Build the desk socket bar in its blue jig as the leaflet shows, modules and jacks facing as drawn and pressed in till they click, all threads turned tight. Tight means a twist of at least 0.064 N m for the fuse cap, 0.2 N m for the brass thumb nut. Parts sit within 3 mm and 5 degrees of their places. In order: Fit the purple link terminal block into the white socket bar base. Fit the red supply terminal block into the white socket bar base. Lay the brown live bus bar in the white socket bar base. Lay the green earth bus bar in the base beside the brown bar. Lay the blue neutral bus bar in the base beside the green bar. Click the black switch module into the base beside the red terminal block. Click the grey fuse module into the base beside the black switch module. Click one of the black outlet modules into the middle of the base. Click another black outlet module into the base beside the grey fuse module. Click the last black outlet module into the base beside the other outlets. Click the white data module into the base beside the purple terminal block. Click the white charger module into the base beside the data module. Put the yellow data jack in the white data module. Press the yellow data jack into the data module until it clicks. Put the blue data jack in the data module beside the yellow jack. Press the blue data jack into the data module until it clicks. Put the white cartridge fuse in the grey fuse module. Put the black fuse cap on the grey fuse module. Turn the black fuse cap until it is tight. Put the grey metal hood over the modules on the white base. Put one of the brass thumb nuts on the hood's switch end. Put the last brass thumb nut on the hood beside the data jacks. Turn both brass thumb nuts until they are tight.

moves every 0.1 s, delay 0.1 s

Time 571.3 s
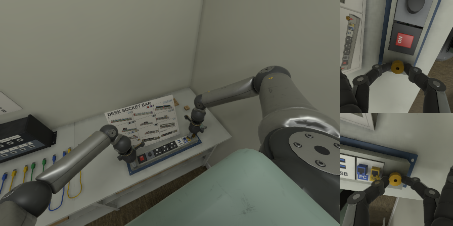C549 R538692364504600504576495565019t500479645i523597634m500516646r477598633e582566340 L442691321497600505550506414020t500522645i523400631m500484646r477403634e401603260 E470550

R500499499500530500500t500517494i500493505r500494505 L499499499501531500500t500483494i500506505m500521491r500505504
R500499499500545500500t500515494i500493505m500482492r500493505 L500499499502547500500i500506505r500504503
R500498499500552500500t500513496i500493504m500485494 L500499498504554500500i500506505r500503502e485485502
R500498499500553499500t500514495i500494504m500482493r500495504 L499499498505556499500i500507505r500503502
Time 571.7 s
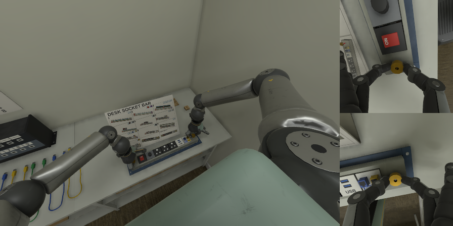C549 R538691364505600500600495500019t500479645i523588641m500516646r477590639e583568339 L442691321502600508480509402019t500520644i523407638m500483646r477410639e396598261 E470550

R500499499500554499500t500516494m500480491r500494504 L499499499505557498500
R500499499500553500500i500496502m500479490r500494504e499505499 L500499499503556498500m500522490r500502501
R501499499500554500500i500498501m500478490r500497502 L500499500502557498500
R501499499500554500500 L501499500501557499500t500485495i500502501r500502501
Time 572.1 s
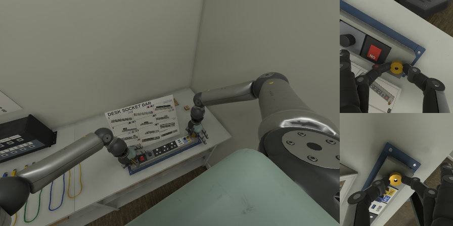C549 R538692364504600496576495435018t500480645i523584643m500516646r477585642e584571338 L442692321510599507419512442019t500520644i523411640m500483646r477412640e393592263 E470550

R500499498500554499500i500498501 L501499500501556499500r500503502
R500499498500554499500 L501499499501556500500i500502501r500504502e511480522
R500499498500554500500 L501499499501557501500i500503502
R500499498500554500500 L501499499501557503500
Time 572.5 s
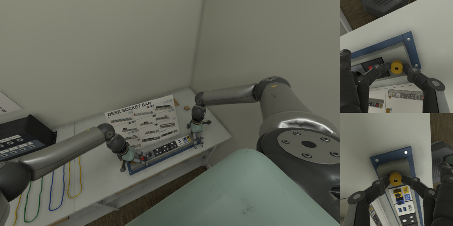C549 R538692364500600495505495400018t500480645i523582644m500516646r477586642e587574336 L442692321511599498403511522019t500520644i523413641m500483646r477416643e396583270 E470550

R499498498500554500500 L502499498502557504500i500503502r500503501
R499498498500554500500e505503496 L502499497503557503500i500501500r500503501
R499499498500554500500i500498501 L501499497502557501500i500499499r500504502
R499499499500554500500 L501499497501557500500t500485494i500499499r500504502
